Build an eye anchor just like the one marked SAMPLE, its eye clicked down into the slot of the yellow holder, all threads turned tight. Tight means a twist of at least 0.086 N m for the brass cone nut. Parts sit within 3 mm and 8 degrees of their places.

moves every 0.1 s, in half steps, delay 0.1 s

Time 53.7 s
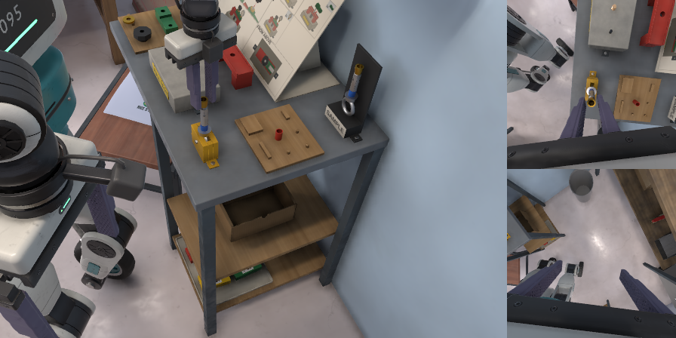C551 R457626312500600500473500404128e385548290 L483670434500600500571500570026e473588507

L500500500500392500500e500496500
L500500500500392500500
L500500500500392500500e499492497
L500500500500392500500
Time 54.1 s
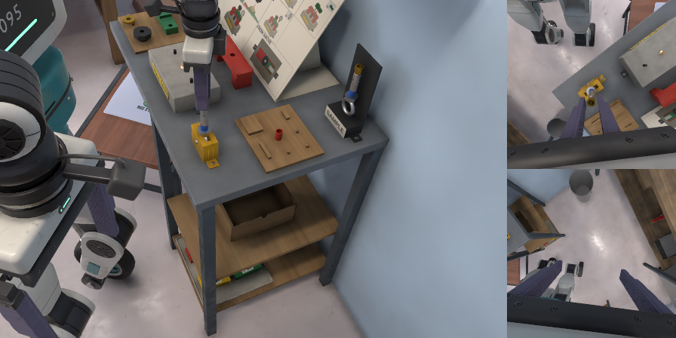C551 R456626312500600500473500404128e385548290 L483670434500600500496500600026e474587507

L500498500500392500500
L500500500500392500500e500494500
L500500500500392500500
L500500500500392500500
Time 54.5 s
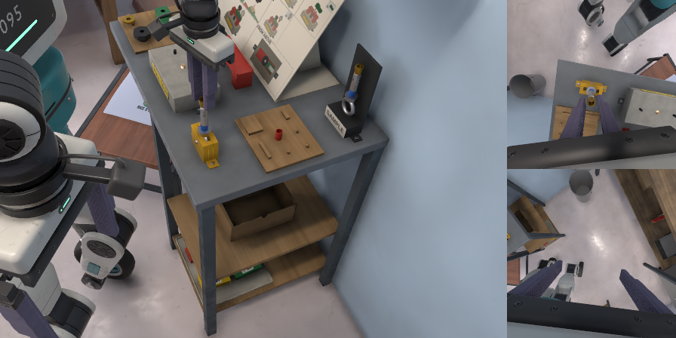C551 R457626312500600500473500404128e385548290 L483670434500600500423500564026e473586506

L500500500498392499500e497496503
L500500500498394499500
L500500500500394500500
L500500500500392500500e500490496
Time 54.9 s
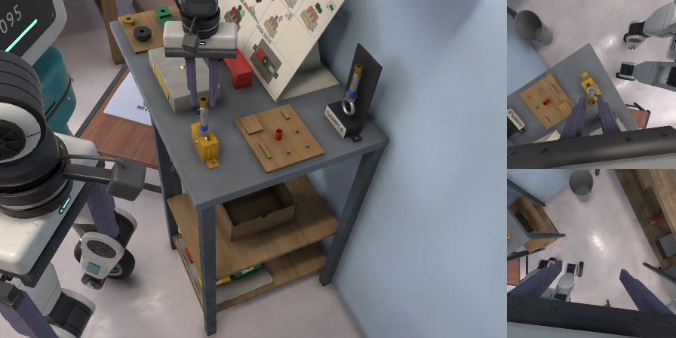C551 R456626312500600500473500404128e385548290 L483670434500600500401500487026e473585507

L501500498500392500500
L500500500500392500500
L500500500500392500500e499492497
L500500500500392500500
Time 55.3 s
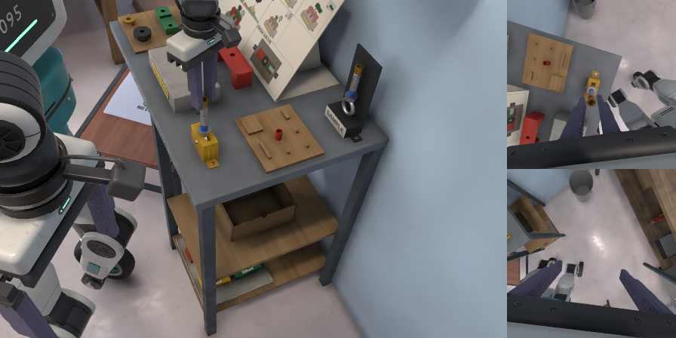C551 R456626312500600500473500404128e385548290 L483670434500600500443500418026e473584506

L500500500500392500500
L500500500500392500500
L500500500500392500500e499492497
L500500500500392500500
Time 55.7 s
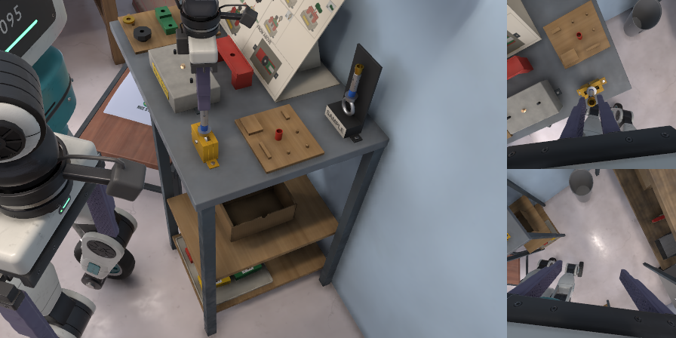C551 R457626312500600500473500404128e385548290 L483670434500600500523500403026e473583506

L500498500500394500500
L499500502500394500500e499490497
L500500500500400500500
L501500498500438500500
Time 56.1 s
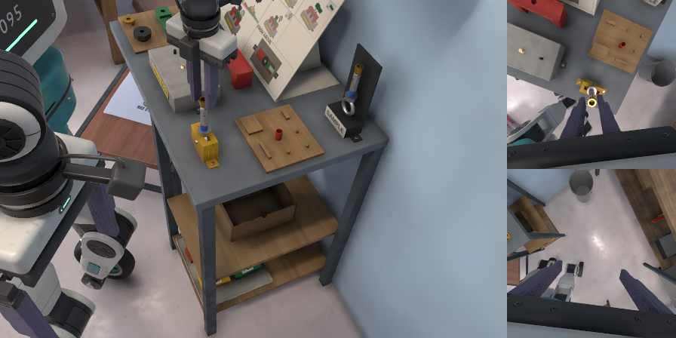C551 R457626312500600500473500404128e385548290 L483670434500600500587500450026e473581505

hold
L500500500500498500500
L500500500500500500496
hold
hold
